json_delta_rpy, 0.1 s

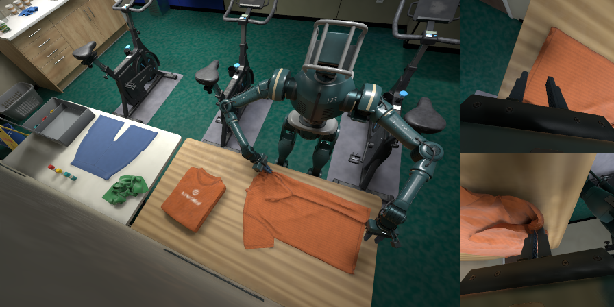R 361 -146 846, 0 66 -75, -100 0 0, 5. L 577 414 949, 30 0 -95, 18 -98 5, 35. Base. Camera 953 26 2079, -43 -32 -85, -41 90 -13

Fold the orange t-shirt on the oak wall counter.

{"right": {"position": {"x": -0.8, "y": -0.5, "z": -4.0}}}
